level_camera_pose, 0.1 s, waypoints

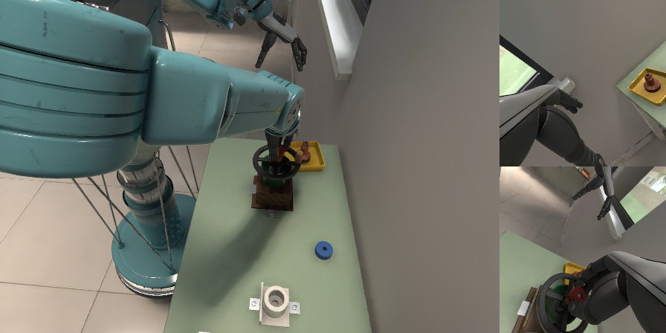R 71 432 440, 0 100 0, 44 0 90, 19, tips 16 31 123, 24 65 125, 6 64 124. L 92 402 750, 0 100 0, -100 0 7, 96, tips 15 12 123, 21 -106 124, 4 -106 125. Base. Camera 1387, 2 74 67, 100 -2 0
R518608360500600500544500590019t500500500i500500500m500500500 L523601437500600500400500507096t500500500i500500500m500500500 B500500500

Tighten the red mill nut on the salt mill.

R518608360500600500567500574004t502516495i499492498m501494498
